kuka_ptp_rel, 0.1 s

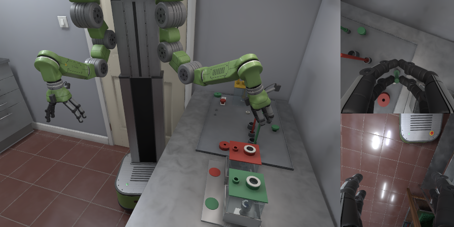R joints 13 -40 73 85 105 164 2, 373 -265 972, 0 0 -100, 0 100 0, 126, tips 18 -74 147, 18 74 147, -18 74 147, -18 -74 147. L joints 41 -2 55 62 116 123 -85, 406 597 995, -4 44 -90, 100 9 0, 0, tips 19 8 146, 18 -5 146, -18 -12 147, -18 11 147. Torso joints 776. Base. Camera 1124 243 1454, -85 -4 -52, -4 100 -1

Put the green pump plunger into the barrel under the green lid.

L: PTP_REL {A1 -0.11, A2 0.31, A3 3.19, A4 -0.97, A5 -1.75, A6 3.10, A7 -4.07}
